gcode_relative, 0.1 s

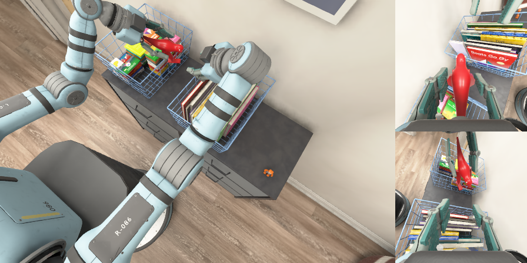R 609 -77 314, 25 65 -72, 92 8 39, 50. L 617 72 283, 52 -46 -72, -84 -41 -34, 56. Camera 301 -286 768, 27 18 -94, 59 -80 2

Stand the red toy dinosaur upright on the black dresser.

T2 G91 G1 X-0.9 Y-7.0 Z-0.3 A1.6 B0.1 C-4.8 S36.4
